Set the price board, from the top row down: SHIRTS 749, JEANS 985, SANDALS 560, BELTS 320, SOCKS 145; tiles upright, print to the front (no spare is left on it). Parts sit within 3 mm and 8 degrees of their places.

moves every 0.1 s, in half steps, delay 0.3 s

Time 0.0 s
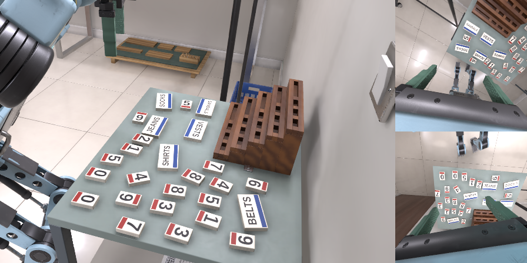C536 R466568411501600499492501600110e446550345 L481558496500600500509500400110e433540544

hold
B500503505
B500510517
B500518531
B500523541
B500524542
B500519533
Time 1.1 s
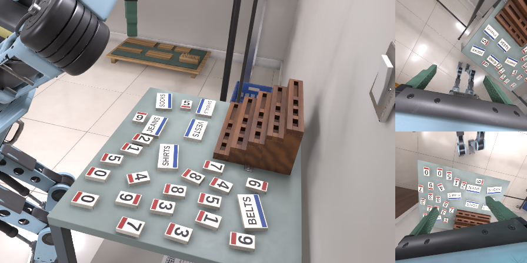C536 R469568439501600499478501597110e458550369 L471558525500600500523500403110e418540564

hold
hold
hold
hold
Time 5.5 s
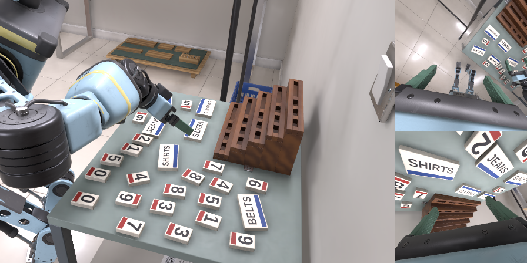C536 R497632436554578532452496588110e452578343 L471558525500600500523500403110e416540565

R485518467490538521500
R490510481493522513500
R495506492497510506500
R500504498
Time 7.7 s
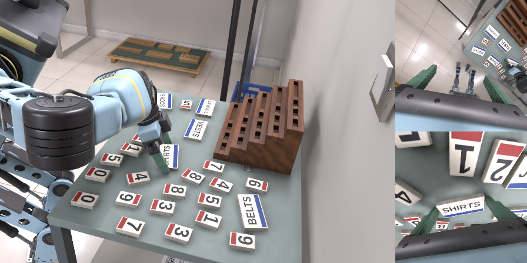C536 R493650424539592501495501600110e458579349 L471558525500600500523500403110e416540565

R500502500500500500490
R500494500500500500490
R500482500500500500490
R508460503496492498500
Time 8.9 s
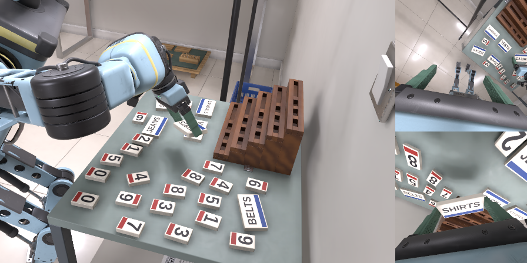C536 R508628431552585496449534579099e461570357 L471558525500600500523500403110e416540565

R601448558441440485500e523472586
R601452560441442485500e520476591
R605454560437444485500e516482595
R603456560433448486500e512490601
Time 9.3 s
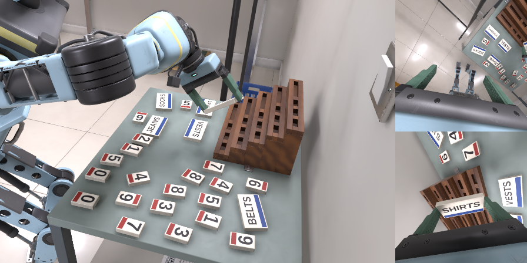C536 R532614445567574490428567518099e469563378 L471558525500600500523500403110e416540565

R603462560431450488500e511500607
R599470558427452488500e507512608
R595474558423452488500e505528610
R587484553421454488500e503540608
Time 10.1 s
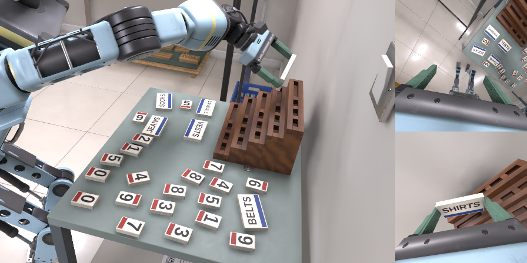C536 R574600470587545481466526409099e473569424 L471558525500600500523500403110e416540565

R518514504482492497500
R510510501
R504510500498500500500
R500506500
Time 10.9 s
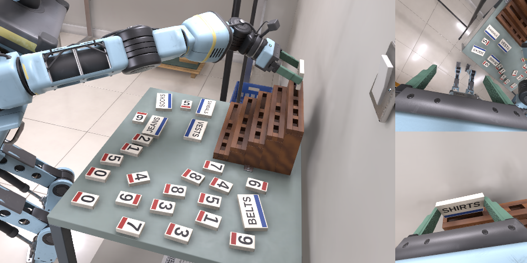C536 R582603474591537479478498402099e472582436 L471558525500600500523500403110e416540565

R502508500502500504500
R502518500502500506500
R500524502502500504500
R500524500
R500524500
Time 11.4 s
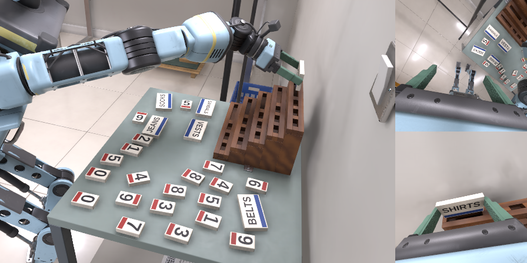C536 R582605474590539480478499402099e472582437 L471558525500600500523500403110e416540565

R500522500
R500518500
R500512500
R500506500
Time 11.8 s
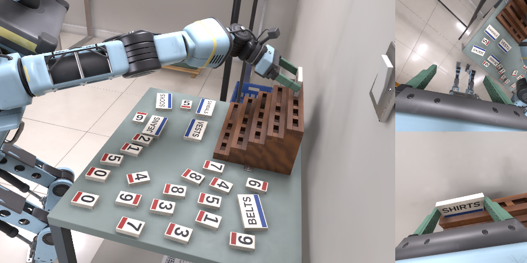C536 R582610474589540480478499402099e472585437 L471558525500600500523500403110e416540565

R500502500
hold
hold
hold
R500502500500500502510
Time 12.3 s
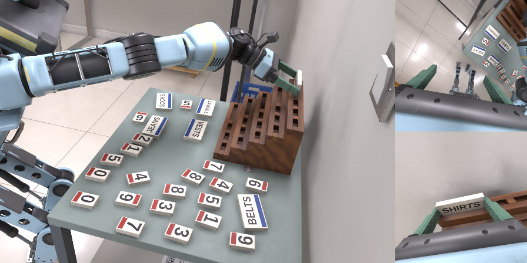C536 R582612474590540480478499402099e473586437 L471558525500600500523500403110e416540565

hold
hold
hold
hold
R496496500
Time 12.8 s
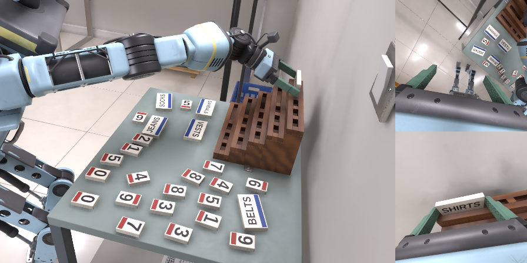C536 R582612474589540480478499402109e473586437 L471558525500600500523500403110e416540565

R488492503
R476486504
R464482499500500506500
R448488474506500526500e509432433
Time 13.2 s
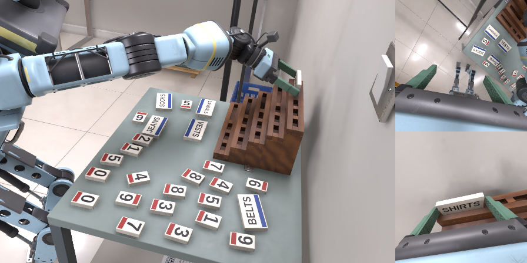C536 R582612474589540480478499402109e473585436 L471558525500600500523500403110e416540565

R429498448514502547500e508430405
R417510423517502559500e507442385
R412522411515500565500
R412528403515500563500
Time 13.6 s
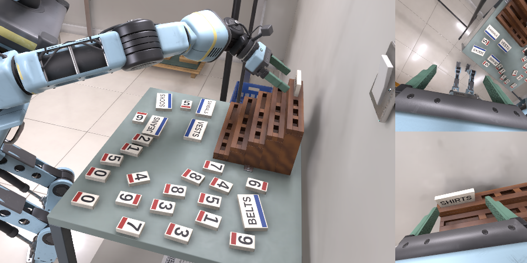C536 R570609468580556481477500403109e475571420 L471558525500600500523500403110e416540565

R414534403515500561500
R418538400515500559500e496510402
R420542400515500561500e493518412
R420544402515500563500e491530420
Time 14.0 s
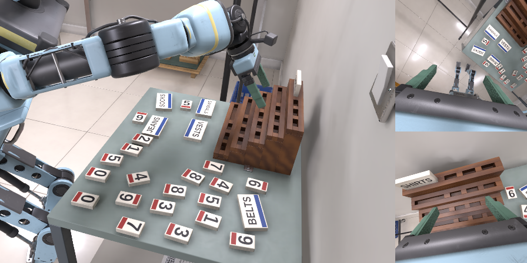C536 R553614450551585488477500403109e475566400 L471558525500600500523500403110e416540565

R424548406515500565500e495538438
R437548419513502563500
R453546438513502557500
R471538462509500539500
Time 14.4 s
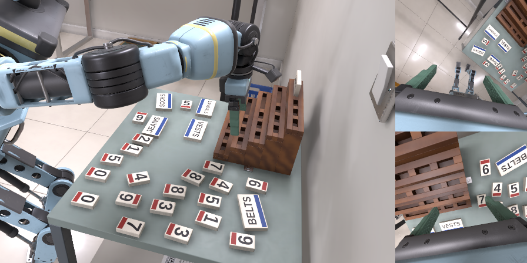C536 R535623429508600499476501403109e473570380 L471558525500600500523500403110e416540565

R486528481504500520500
R495516492501500508500
R498508498
R500504500
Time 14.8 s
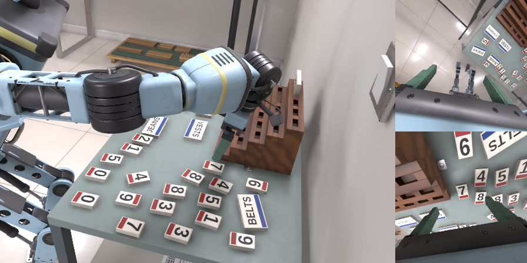C536 R526632417473596507476500403109e473579374 L471558525500600500523500403110e416540565

hold
hold
hold
R500504500500500500460
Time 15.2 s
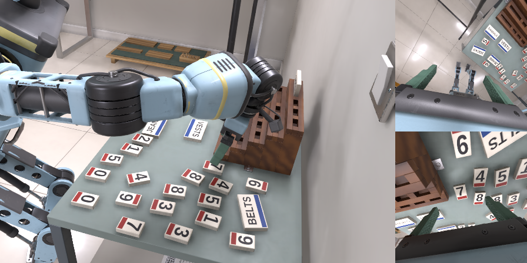C536 R526633417471596507476500403109e474580374 L471558525500600500523500403110e416540565

R500510500500500500460
R498516498498500500460
R498520498498500500460
R498528498500500500470
R500534498
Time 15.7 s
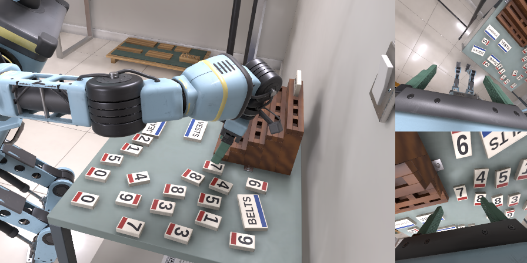C536 R526635417471596507476499403081e474581374 L471558525500600500523500403110e416540565

R500536500e502512502
R500536500e504508502
R500536500498500500500
R500534500
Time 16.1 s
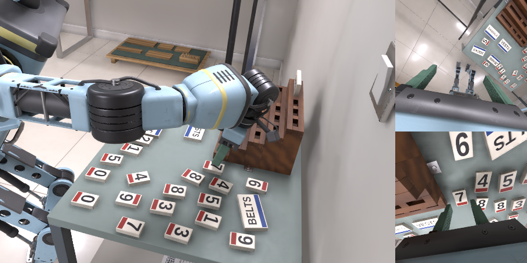C536 R525641416471596506476499403043e474584374 L471558525500600500523500403110e416540565

R500524500500500500500
R500516500
hold
hold
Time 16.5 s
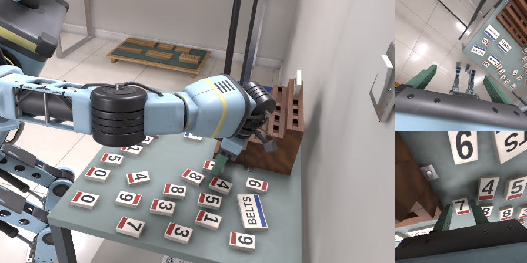C536 R525649416471596505476498403043e475586374 L471558525500600500523500403110e416540565

hold
R500500500500500500460
R500500500500500500460
R500500500500500500462
hold
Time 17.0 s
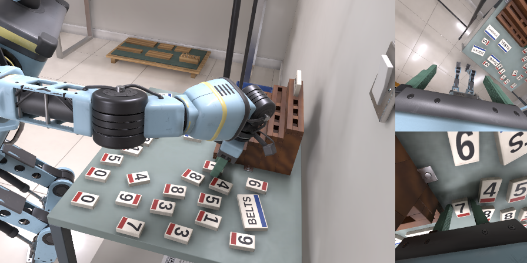C536 R525650416471596506476498403038e475587374 L471558525500600500523500403110e416540565

R500492500
R500480500
R504456504500500494500
R513430511497500486500
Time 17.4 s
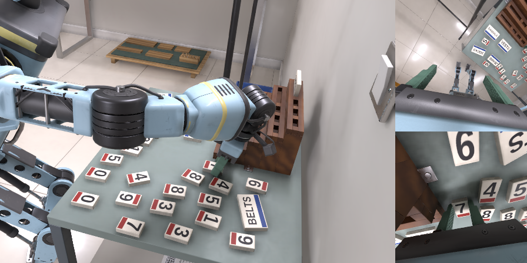C536 R525650416471596506476498403033e475587374 L471558525500600500523500403110e416540565

R532412523493500468500e492442505
R556402542487498445500e489432509
R573402556484498431500e490434521
R586406565484500427500e495442539
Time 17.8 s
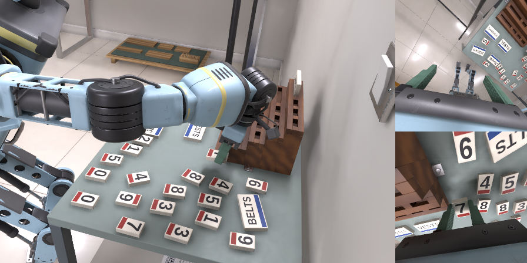C536 R529636419484599503476499403033e473579374 L471558525500600500523500403110e416540565

R596412568484500427500e501452556
R602420574484498425500e504464568
R606432573481498421500e506478574
R608444571481500417500e509492582
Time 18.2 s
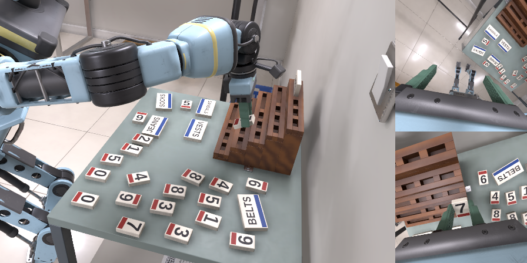C536 R545617431530595492476500403033e472569379 L471558525500600500523500403110e416540565

R593464563481500421500
R574486548482498429500
R550502528488498449500
R531516513492498471500e512538521
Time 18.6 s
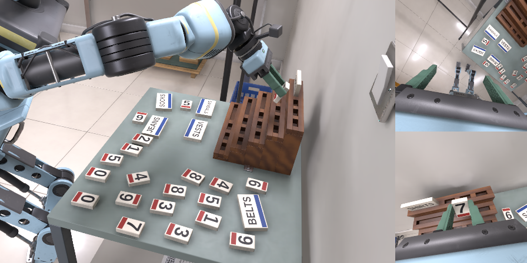C536 R569602448582554481477500403033e474564400 L471558525500600500523500403110e416540565

R518518503495500486500e511536507
R508514499
R502506498
hold
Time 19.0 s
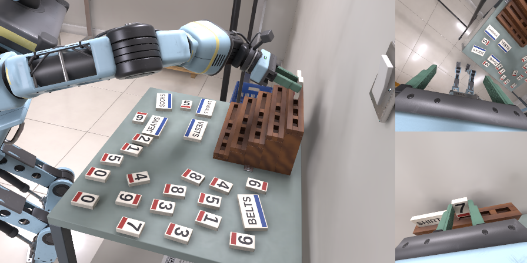C536 R577603453593531479479499402033e476570406 L471558525500600500523500403110e416540565

hold
hold
R500502500
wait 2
R500502500
hold
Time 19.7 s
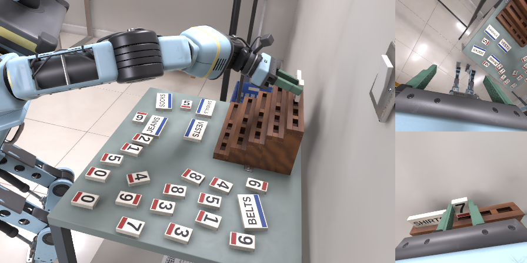C536 R578605452593530479478499402033e477572406 L471558525500600500523500403110e416540565

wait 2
R500504500
R500508498
R500512498
R500516500
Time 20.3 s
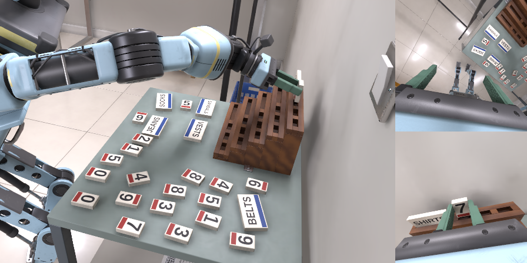C536 R578605452593530479478499402033e477573406 L471558525500600500523500403110e416540565

R500520500
R500520500
R500516500
R500512500502500500500
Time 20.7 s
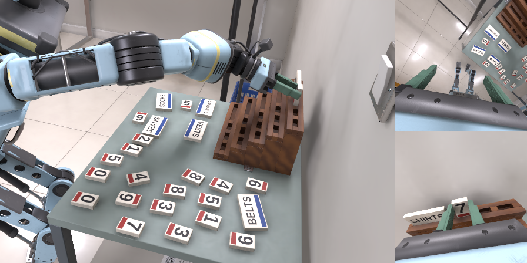C536 R578608452593530479478499402033e477574406 L471558525500600500523500403110e416540565

hold
R500504500500500500500
hold
hold
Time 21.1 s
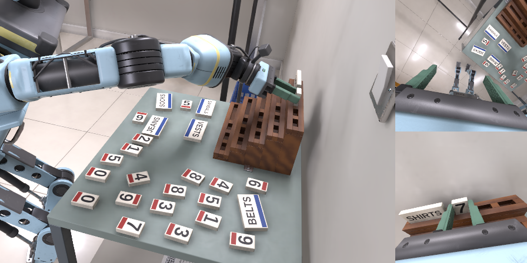C536 R578611452593529479478500402033e478576406 L471558525500600500523500403110e416540565

R500504500500500502510
hold
hold
hold
R494496500
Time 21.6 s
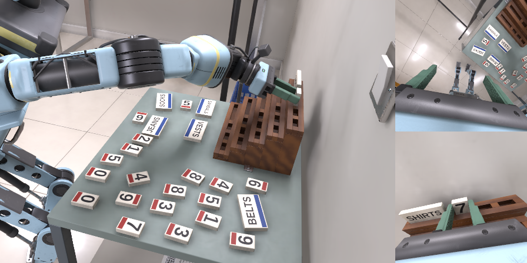C536 R577611452593530479478500402043e478576406 L471558525500600500523500403110e416540565

R484490503
R468486497503500508500
R446486482510500523500
R432498455518502547500e482456423
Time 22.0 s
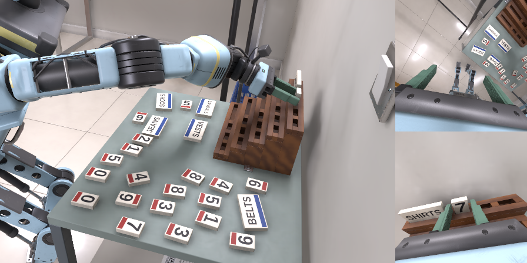C536 R577611452593530479478500402043e478576405 L471558525500600500523500403110e416540565

R424516428526502568500
R420532410531502578500
R418544400529504578500
R417554394527504578500
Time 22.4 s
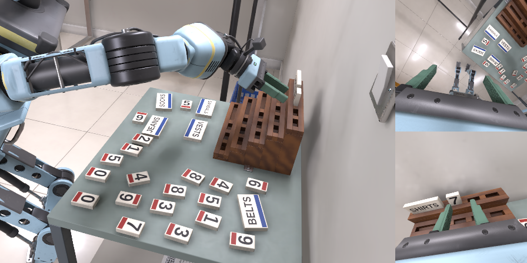C536 R564610445582554482477503403043e474567389 L471558525500600500523500403110e416540565

R419558394525504578500e482528429
R425562396523506580500
R432562401523508582500
R443560416518506577500
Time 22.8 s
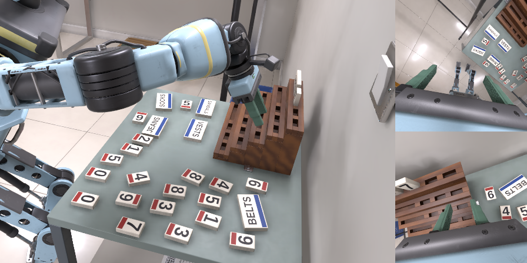C536 R546620423538593496470508405043e469572369 L471558525500600500523500403110e416540565

R461548441513504563500
R475538466510504543500
R487528483504502524500
R493520491501500512500
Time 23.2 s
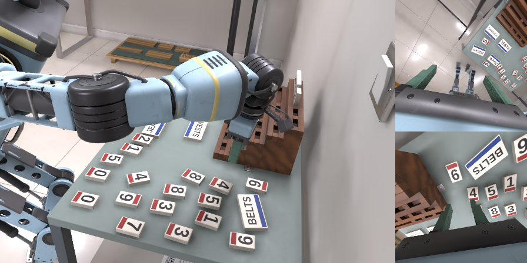C536 R534631405487599509462504407043e470579367 L471558525500600500523500403110e416540565

R498514496
hold
hold
hold
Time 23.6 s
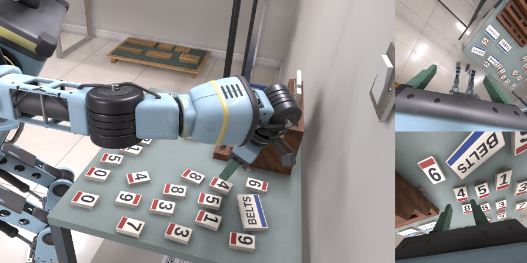C536 R530638400465593514461499408043e474586373 L471558525500600500523500403110e416540565

hold
hold
hold
R500498500
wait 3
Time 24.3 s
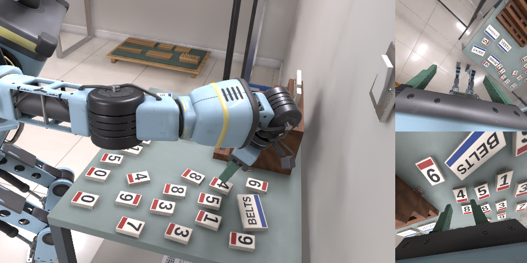C536 R530638400465593514461499408043e474586372 L471558525500600500523500403110e416540565

R498510498
R496520498500502502500
R496532500
R498538500e502508500
R498538500498500500500e504512502
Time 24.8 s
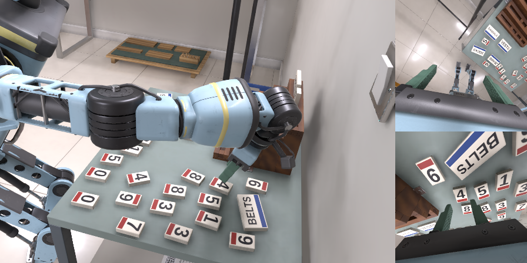C536 R530639400465593514461499408043e474586372 L471558525500600500523500403110e416540565

R500532500e502512502
R500524500
R500512500
R500506500
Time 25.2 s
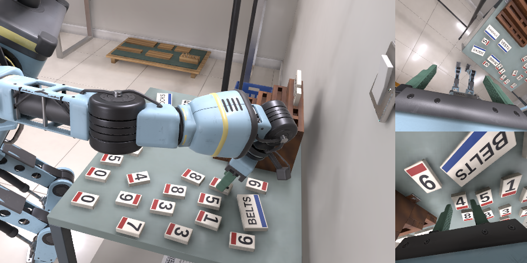C536 R529646400464592514460498408043e474589372 L471558525500600500523500403110e416539565

hold
hold
hold
R500500500500500500460
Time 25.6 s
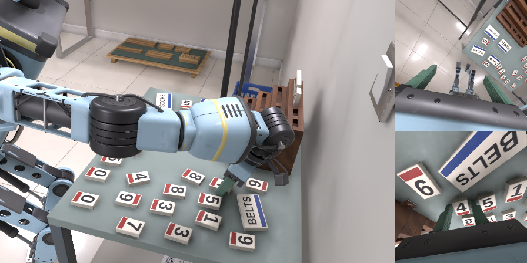C536 R529650400464592514460498408043e474591372 L471558525500600500523500403110e416540565

R500500500500500500460
R500500500500500500460
hold
R500492500
R500480500
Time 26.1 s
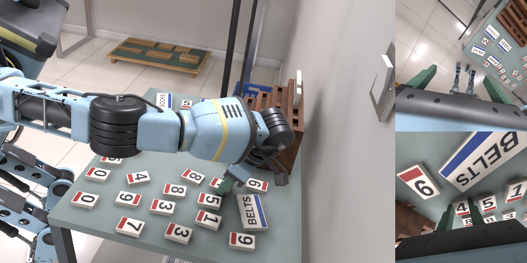C536 R529650400464592514460498408033e474591372 L471558525500600500523500403110e416540565

R504458504500500494500
R513430513497498486500
R528410528493496468500
R546400546487494445500e478428482
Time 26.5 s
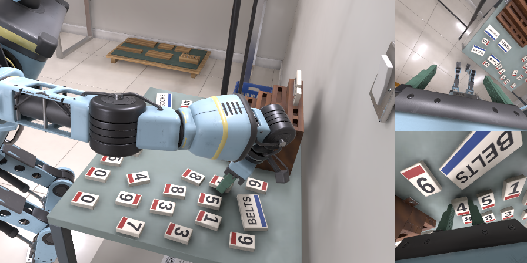C536 R529647400465593514460498408033e474590372 L471558525500600500523500403110e416540565

R561400559484494431500
R572406570484494427500
R585414577482492425500
R591422583478492426500e504456550
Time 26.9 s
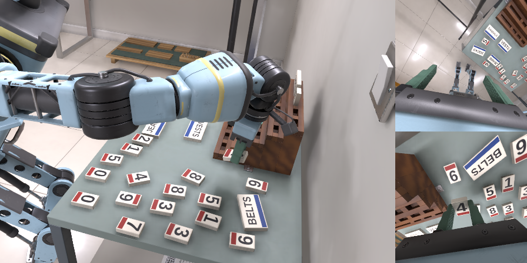C536 R537627408495600506464504407033e471578369 L471558525500600500523500403110e416540565

R593432583474494424500e507464562
R593444581471496418500e512478567
R580466568472496424500
R562486551474496434500
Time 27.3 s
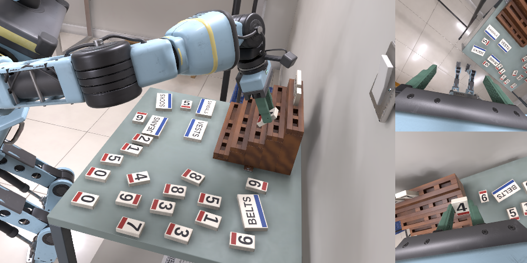C536 R558607427556582490474506404033e471565379 L471558525500600500523500403110e416540565

R545506530480498451500
R529516516488500473500
R516516505495500486500
R506512500
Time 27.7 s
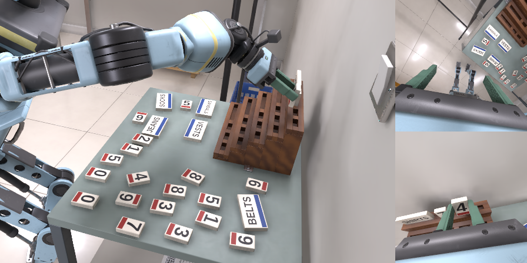C536 R572602438586547481478501402033e473565389 L471558525500600500523500403110e416540565

hold
hold
R500502498
hold
